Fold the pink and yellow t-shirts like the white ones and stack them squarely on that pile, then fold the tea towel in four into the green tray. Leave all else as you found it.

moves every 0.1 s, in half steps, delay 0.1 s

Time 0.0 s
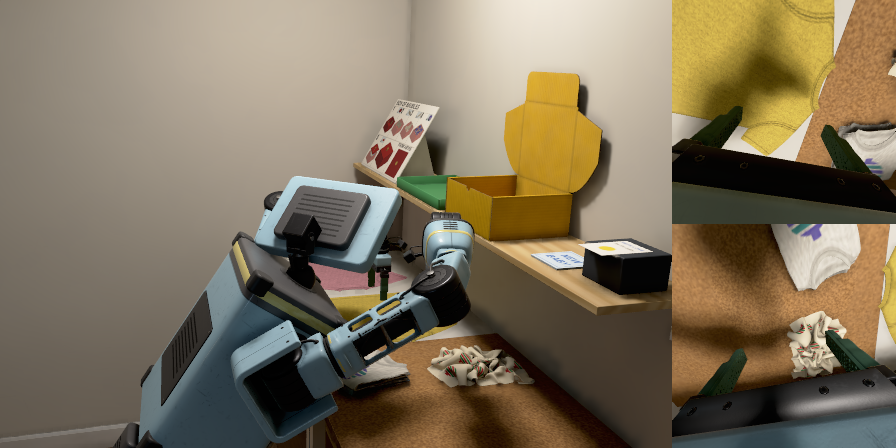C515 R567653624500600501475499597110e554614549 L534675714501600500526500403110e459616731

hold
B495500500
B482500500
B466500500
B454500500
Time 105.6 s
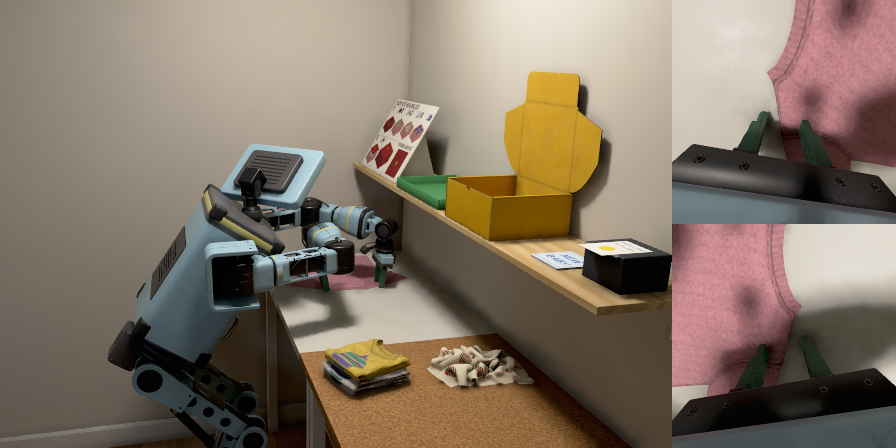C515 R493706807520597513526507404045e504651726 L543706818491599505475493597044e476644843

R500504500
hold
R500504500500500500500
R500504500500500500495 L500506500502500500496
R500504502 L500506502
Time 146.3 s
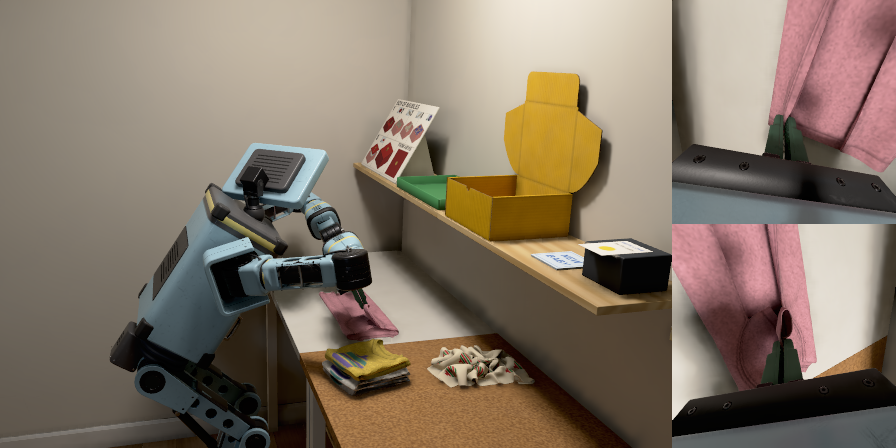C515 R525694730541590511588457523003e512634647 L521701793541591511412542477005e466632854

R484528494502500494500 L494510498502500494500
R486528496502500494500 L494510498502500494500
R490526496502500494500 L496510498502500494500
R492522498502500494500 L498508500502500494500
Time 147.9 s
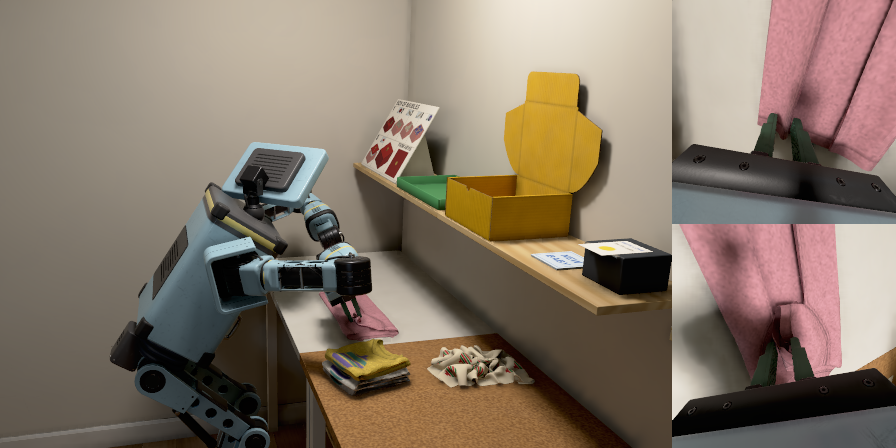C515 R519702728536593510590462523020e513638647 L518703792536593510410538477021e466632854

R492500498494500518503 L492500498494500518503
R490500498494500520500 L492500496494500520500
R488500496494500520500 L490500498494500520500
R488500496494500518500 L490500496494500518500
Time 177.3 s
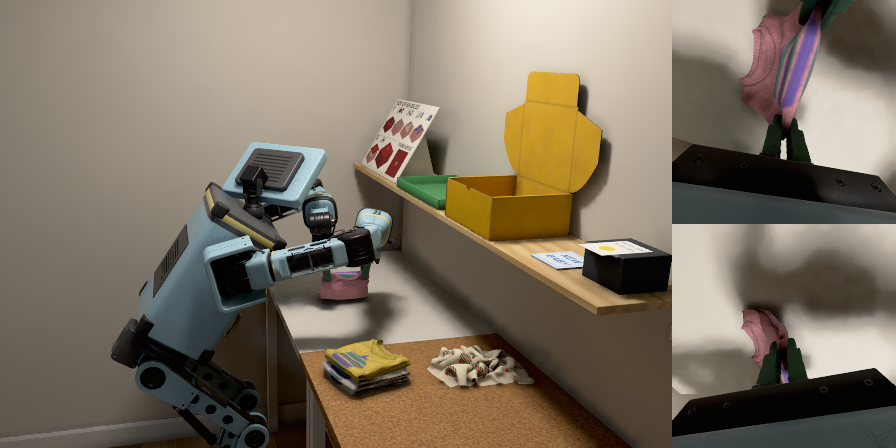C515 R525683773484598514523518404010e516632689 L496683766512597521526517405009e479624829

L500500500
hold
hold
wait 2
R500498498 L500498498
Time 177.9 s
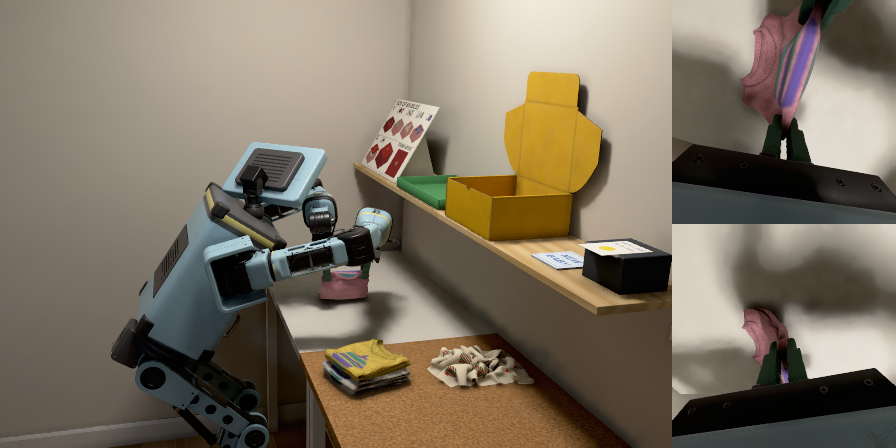C515 R525683773484598514524517404010e516632690 L496683766512597521526518405009e479624830

R500490500500500498500e500492498 L500490498500500498500e502504502
R500476500e498486500 L500478500e504504504
R500464500e498478500 L500466502e502496504
R500458500e496474502 L500456500e500486502
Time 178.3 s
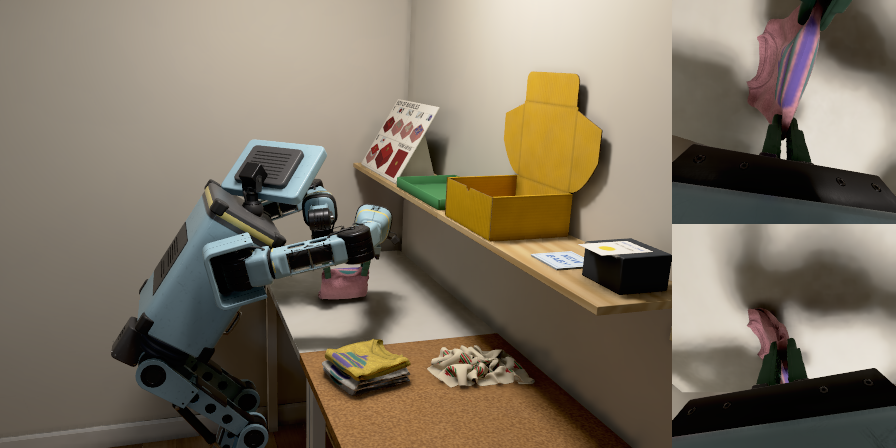C515 R525679773484598514524517404010e516630690 L496680766513597521526517405009e480624830

R500450500e496470502 L500450498e498480500
R500454500e496470502 L500456500e498478500
R500456500e494466502 L500456500e498474500
R500458500500500498500e494462502 L500456500500500498500e496470500
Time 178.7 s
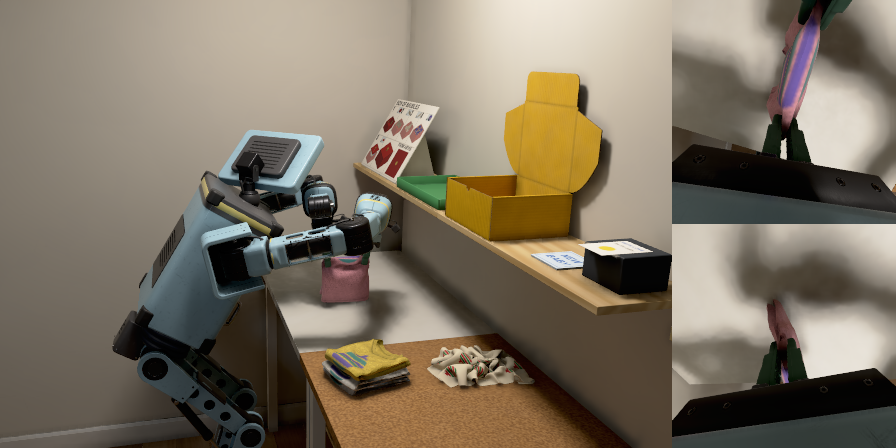C515 R525669773484598514524517404010e515624691 L496669766513597521526517405009e479620830

R500462500e494466502 L500462500e496472500
R500464500e494470502 L500464500e498474500
R500458500e494464502 L500460500e496470498
R500454502e492458502 L500454500e494464498
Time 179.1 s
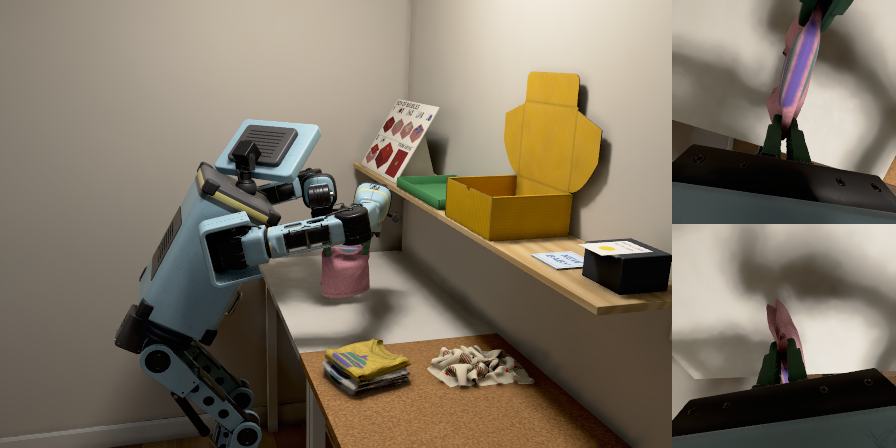C515 R525660773485598514524517404010e514616691 L496660766514597521527517405009e479614830

R500458500e492462502 L500458500e494466498
R500466500e492468502 L498468500e494474498
R500464500e492464502 L500464500e492472496
R500456500e488458502 L500456498e490464496
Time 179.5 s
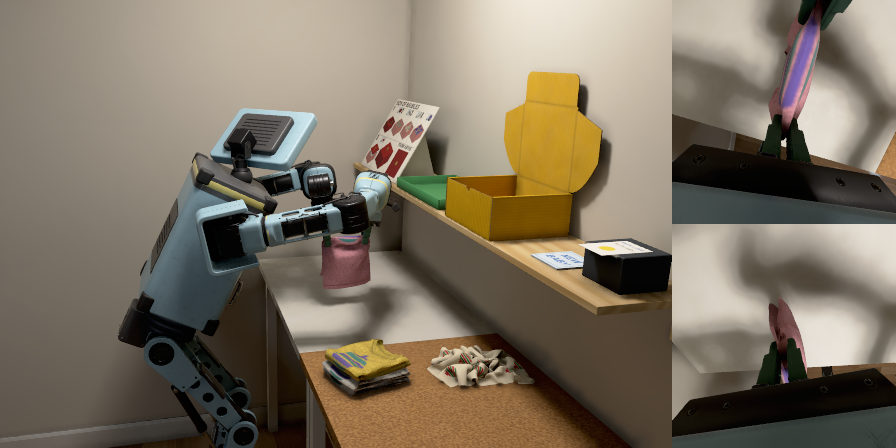C515 R525651773485598514524517404010e512608691 L496652766513597521526517405009e477607830

R500456500e488458502 L500456498e488464496
R500462500e486462504 L500462500e488470498
R500470500e484466504 L500468500e488474498
R502476500e482468504 L500476500e486478498
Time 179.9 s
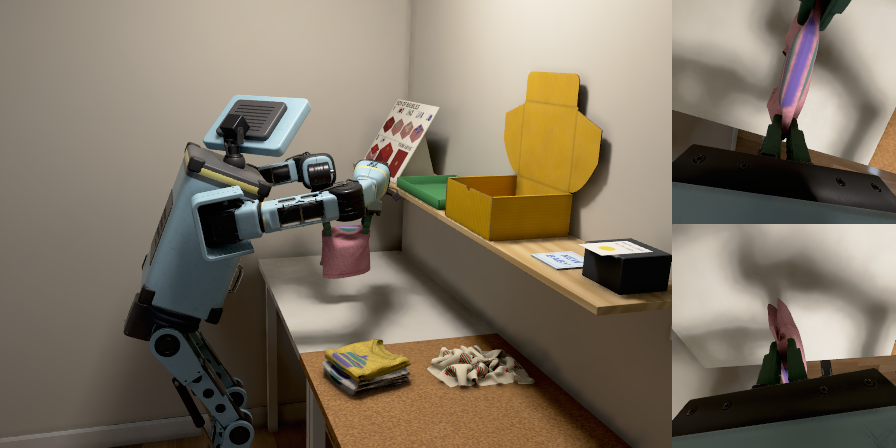C515 R525642773485598514524517404010e510599692 L496642765513597521527517405009e475599829

R500492500500500502500e488486506 L500490500500500502500e492498498
R500504500 L500502500e498512500
Le502514500
R502496500
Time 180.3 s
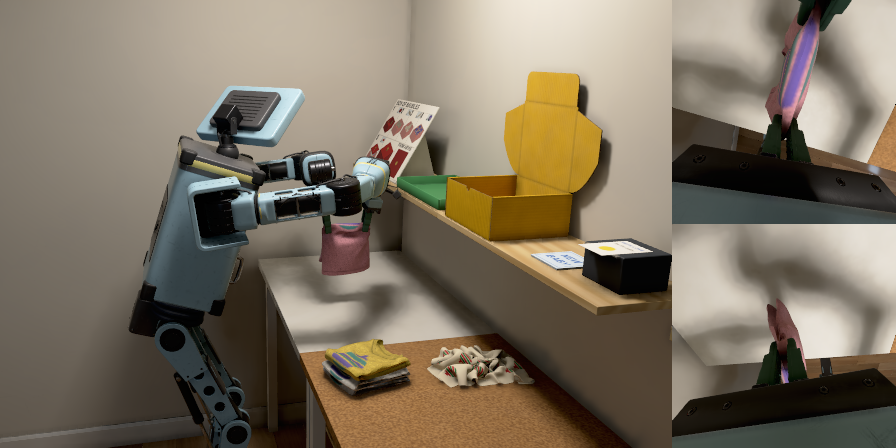C515 R525642773484598514524518404010e507596693 L496642766512597521526518405009e473598829

hold
hold
hold
hold
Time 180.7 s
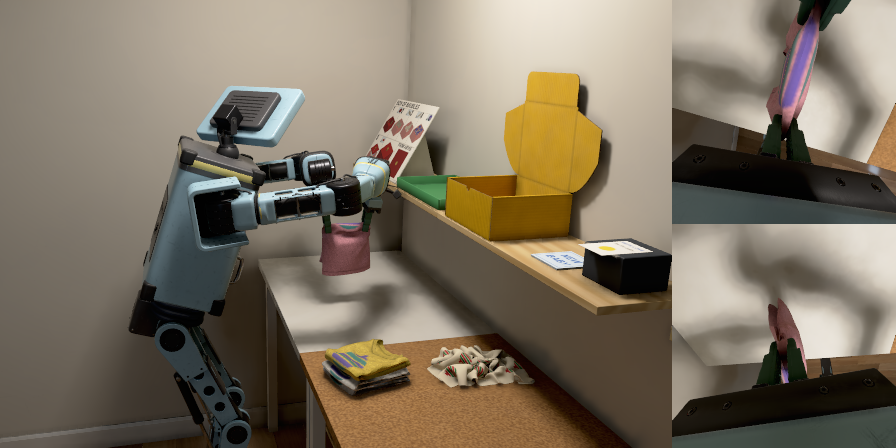C515 R525641773484598514524518404010e507596693 L496641766512597522526518405009e473598828

hold
B500499500
B500497499
B500494497
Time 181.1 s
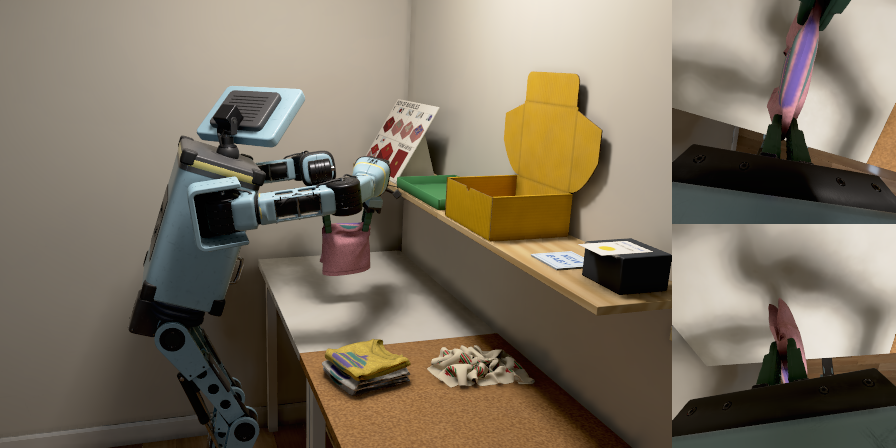C515 R525641773484598514524518404010e507596693 L496641765513597521526518405009e473598828

B500491495
B500488494
B500484493
B501481492
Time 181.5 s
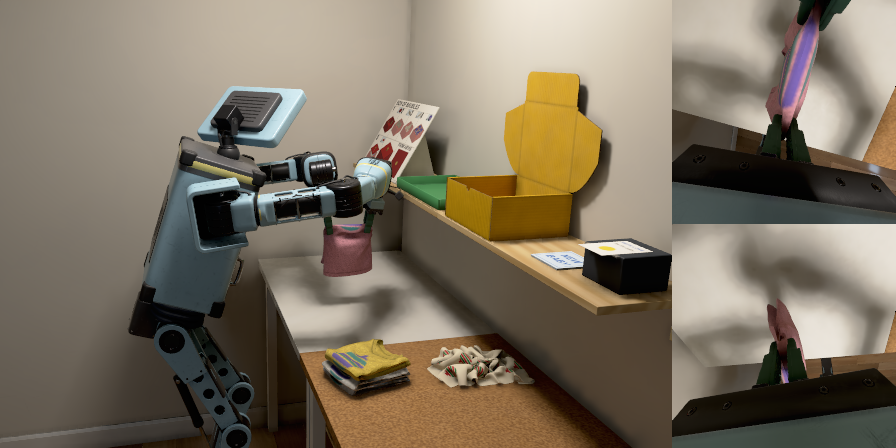C515 R527641767484598514522518404010e508596688 L497641760513597521525518405009e475598824

B501479490
B500477489
B500474488
B500472487
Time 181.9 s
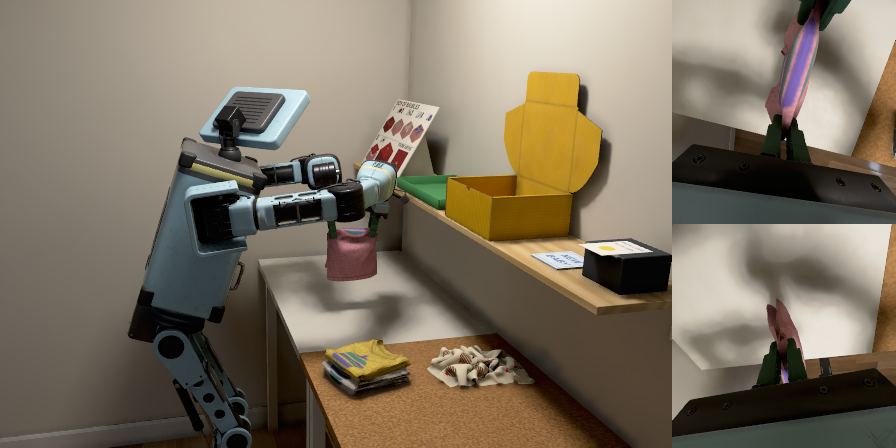C515 R530641754485598515519518403010e508596676 L501641747513597521522518404009e480598813

B500470486
B500468485
B501466484
B501464483
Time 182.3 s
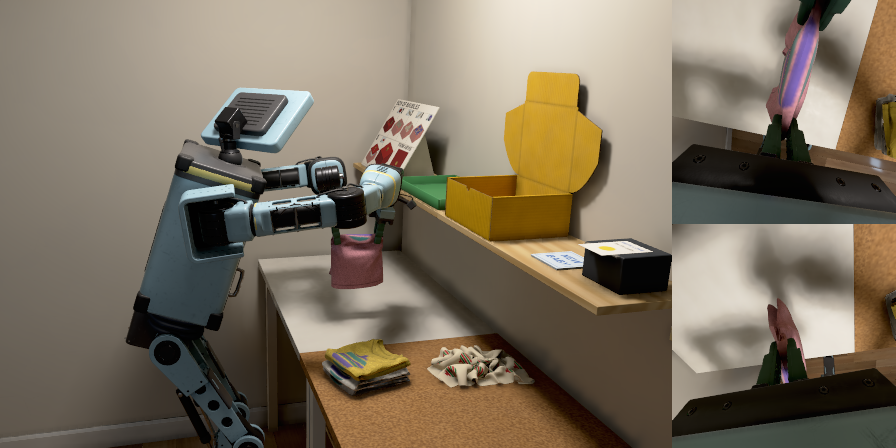C515 R534641735485598516515518403010e509596659 L504641730514597520518518403009e486598797

B500463483
B500462483
B500462482
B500461481
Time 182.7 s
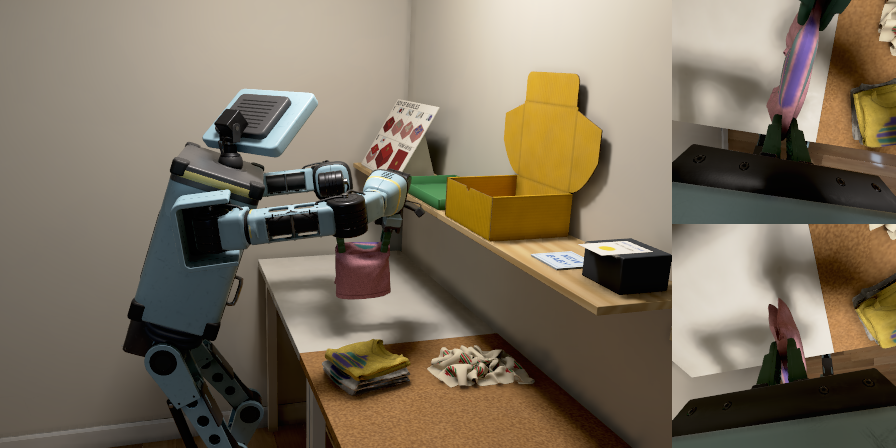C515 R538641712486598516510518402010e508596638 L507641708515597520513518402009e493598777

B500461481
B501461482
B501461482
B500461482
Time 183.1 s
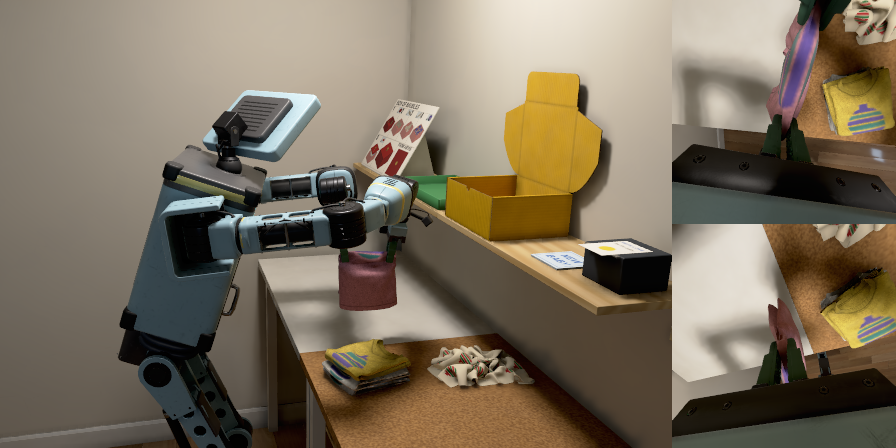C515 R540641687487598517504518402010e507596615 L510641686517597519507518402008e499598755

B500462482
B500463483
B500465484
L500500502498502502500 B500466484
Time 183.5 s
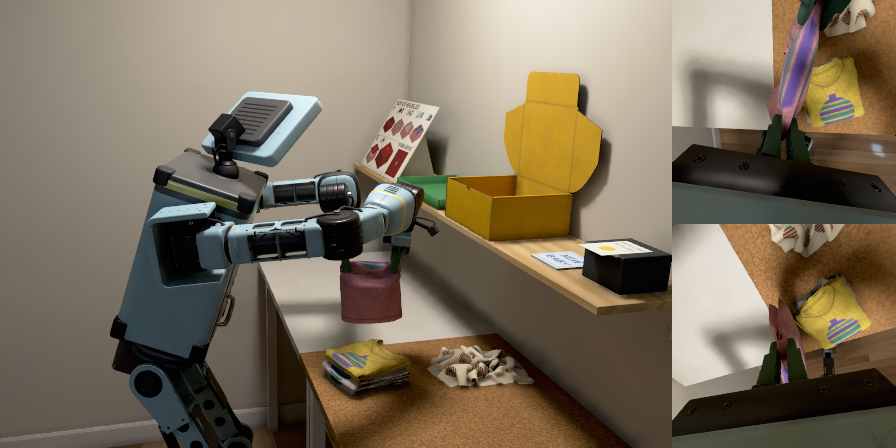C515 R541641664488598518499518402010e504596593 L510641664518597518502518402008e504598733

B500468485
L500500500500500500500 B501470486
B501472487
B500474488
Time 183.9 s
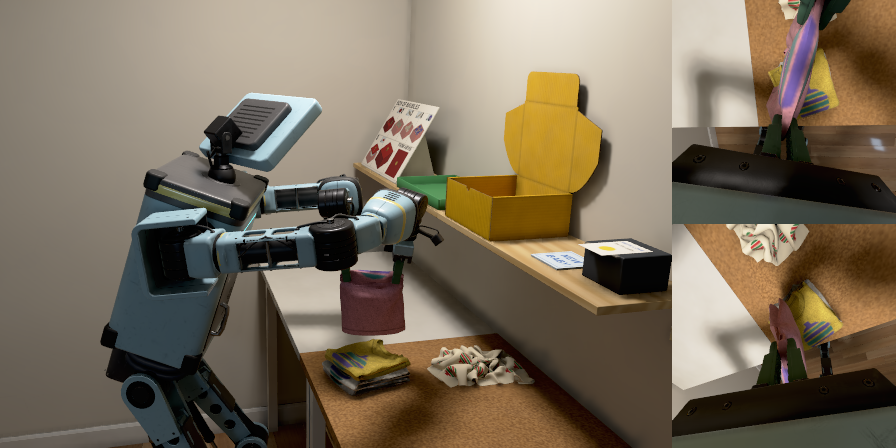C515 R541641644489598518495518402010e500596575 L510641645518597517497517402008e507599715

B500476489
L498498502 B500479490
B500482491
B500485493
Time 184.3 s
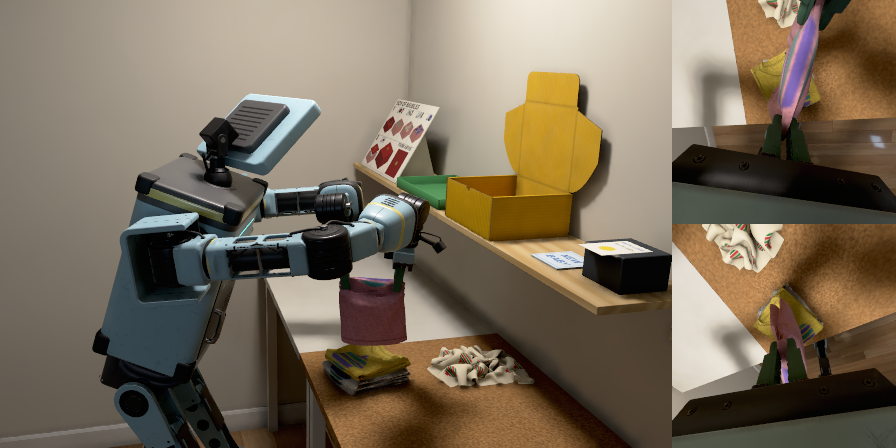C515 R540641630490598519492518402010e497596562 L510641632518597516494517402008e509598701

B501488494
B501491496
B500494497
hold
